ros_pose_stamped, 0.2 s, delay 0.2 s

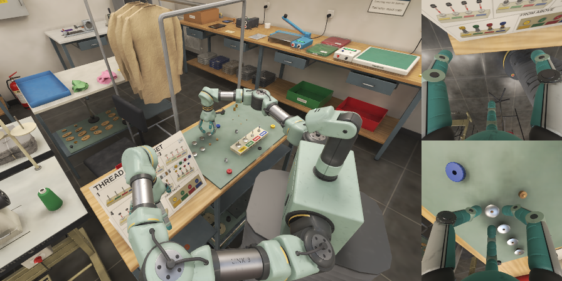R 583 -432 849, -1 0 -100, -9 100 0, 43, tips 0 -29 146, 25 15 146, -25 14 146. L 516 213 1006, 0 0 -100, 0 -100 0, 142, tips 0 82 147, 71 -41 147, -71 -41 147. Base. Camera 181 517 1664, 29 -70 -66, -93 -36 -3
right_pose: {position: {x: 0.5830, y: -0.4316, z: 0.8494}, orientation: {x: 0.044, y: -0.999, z: 0.000, w: 0.003}}
right_gripper: {position: 0.0428}
right_thumb: {thumb_x: 0.0000, thumb_y: -0.0294, thumb_z: 0.1461}
right_index: {index_x: 0.0254, index_y: 0.0149, index_z: 0.1462}
right_middle: {middle_x: -0.0254, middle_y: 0.0145, middle_z: 0.1464}
left_pose: {position: {x: 0.5162, y: 0.2133, z: 1.0062}, orientation: {x: -1.000, y: 0.000, z: 0.001, w: 0.000}}
left_gripper: {position: 0.1421}
left_thumb: {thumb_x: 0.0000, thumb_y: 0.0820, thumb_z: 0.1466}
left_index: {index_x: 0.0711, index_y: -0.0410, index_z: 0.1465}
left_middle: {middle_x: -0.0711, middle_y: -0.0410, middle_z: 0.1465}
base: {forward: 0.0000, left: 0.0000, turn_left: 0.000}

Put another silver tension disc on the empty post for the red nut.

right_pose: {position: {x: 0.5835, y: -0.4322, z: 0.8409}, orientation: {x: 0.045, y: -0.999, z: 0.000, w: 0.002}}
right_gripper: {position: 0.0431}
right_thumb: {thumb_x: 0.0000, thumb_y: -0.0295, thumb_z: 0.1461}
right_index: {index_x: 0.0248, index_y: 0.0144, index_z: 0.1464}
right_middle: {middle_x: -0.0255, middle_y: 0.0144, middle_z: 0.1464}
left_pose: {position: {x: 0.5162, y: 0.2133, z: 1.0061}, orientation: {x: -1.000, y: 0.000, z: 0.001, w: 0.000}}
base: {forward: 0.0000, left: 0.0001, turn_left: 0.000}
